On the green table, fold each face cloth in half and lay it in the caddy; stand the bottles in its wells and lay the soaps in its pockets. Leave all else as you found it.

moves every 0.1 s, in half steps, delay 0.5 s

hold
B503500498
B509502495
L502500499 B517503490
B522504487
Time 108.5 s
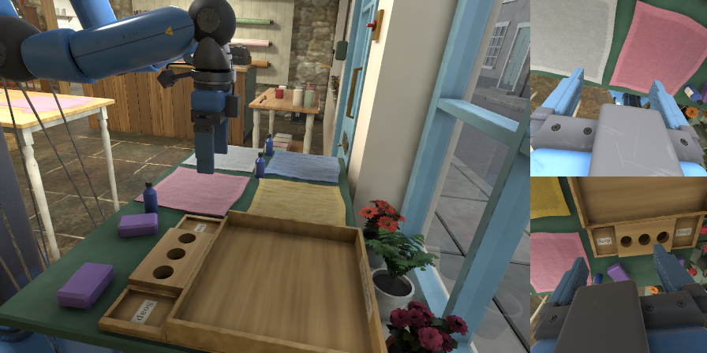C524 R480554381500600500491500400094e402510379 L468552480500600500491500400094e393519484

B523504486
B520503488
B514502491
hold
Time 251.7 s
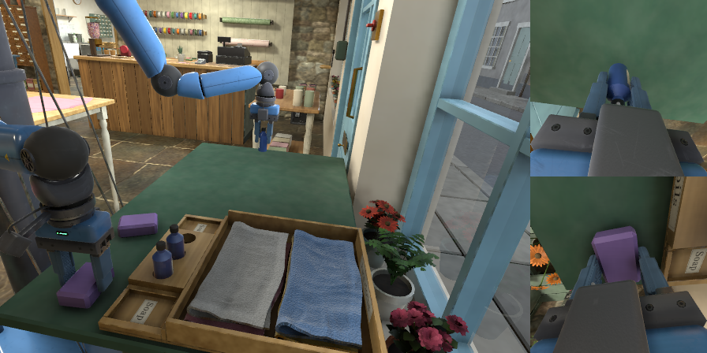C524 R432600347500600500600500492054e363544387 L502584510500600500401500516032e424534498

L470496404
L471496405
L473498406
L473498406
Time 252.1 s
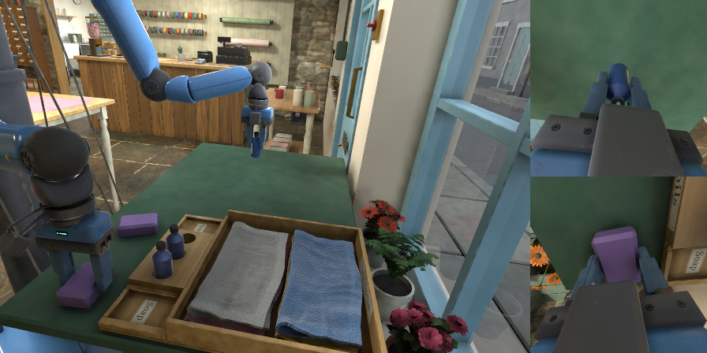C524 R432600347500600500600500492054e363544387 L496583490500600500401500516032e418537492

L473498411
L475498414
L475500414
L475500410
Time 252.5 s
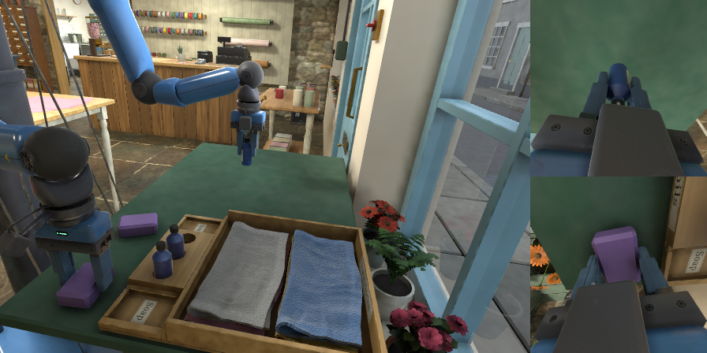C524 R432600347500600500600500492054e363544387 L490582468500600500401500516032e414539485

L474498408
L473498406
L472500405
L473500402
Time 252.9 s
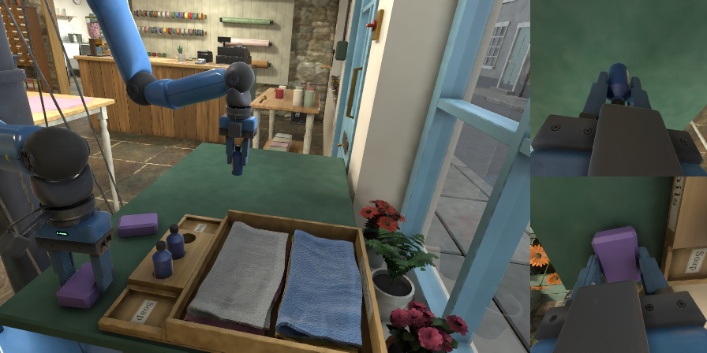C524 R432600347500600500600500492054e363544387 L485582449500600500401500516032e412539480

L472500405
L473500406
L475500410
L478500415
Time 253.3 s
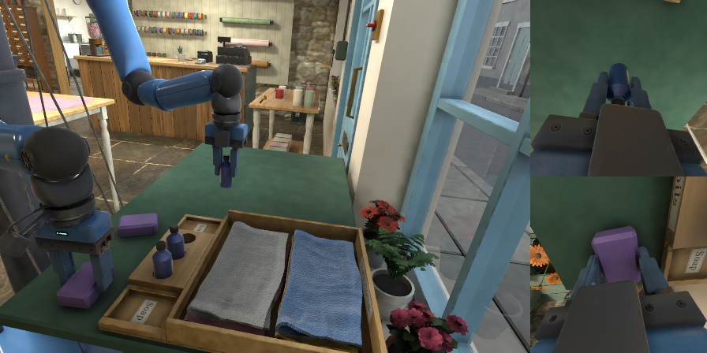C524 R432600347500600500600500492054e363544387 L479582428500600500401499516032e413537472

L478500422
L479500428
L482502438
L486502447
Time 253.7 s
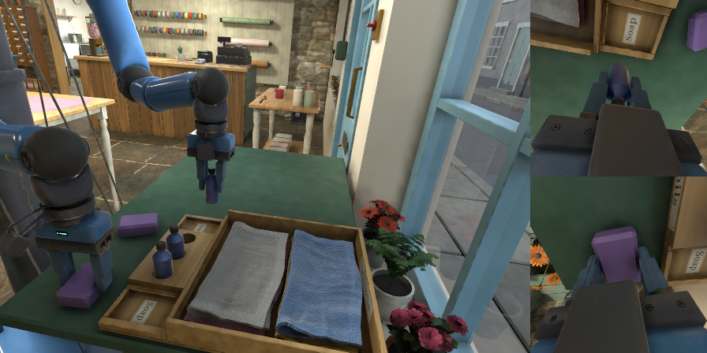C524 R432600347500600500600500492054e363544387 L473583404500600500401499516032e416532459

L488506457
L491508467
L493512477
L495512485
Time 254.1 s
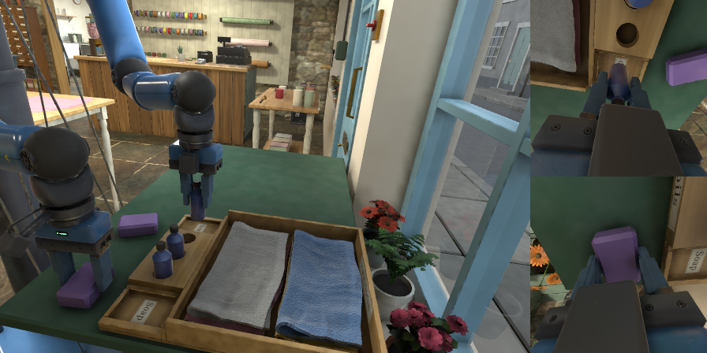C524 R432600347500600500600500492054e363544387 L469583390499600500401499516032e417527451

L498508490
L497504495
L499502498
hold
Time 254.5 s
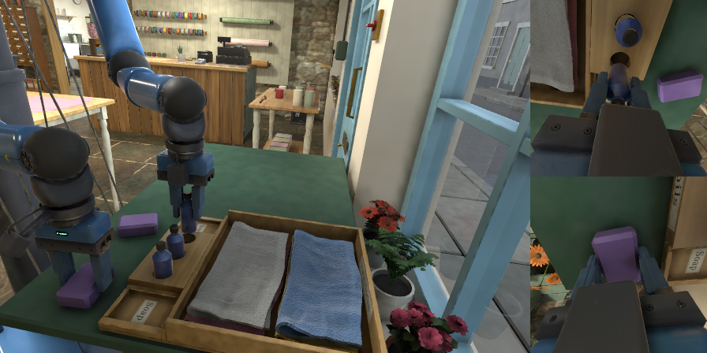C524 R432600347500600500600500492054e363544387 L467585381500600500401499516032e419523445

hold
L500500500
L498504501
L498506501
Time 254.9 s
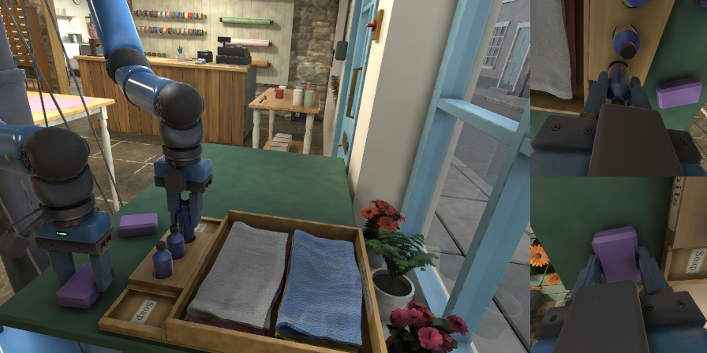C524 R432600347500600500600500492054e363544387 L467587379500600500401500516032e419521443

L498506501
L500508500
L500510500
L501514502
L501518502
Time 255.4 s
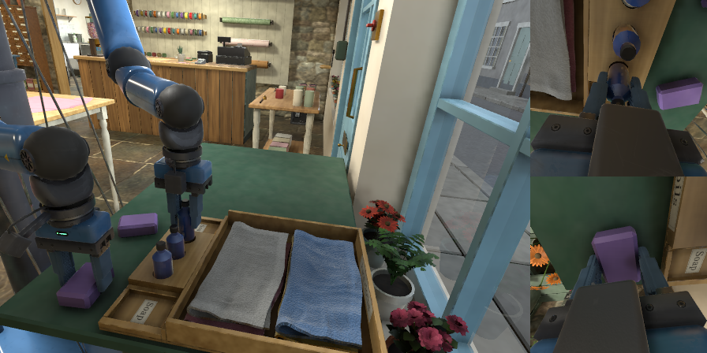C524 R432600347500600500600500492054e363544387 L467588379500600500401500516032e419521443

L500518500
L500514500
L498508501
L500504500
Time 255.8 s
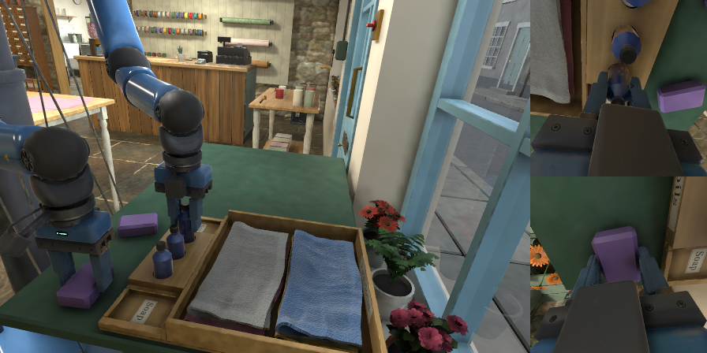C524 R432600347500600500600500492054e363544387 L467590379499600500401499516032e419521442

hold
hold
R500500500
hold
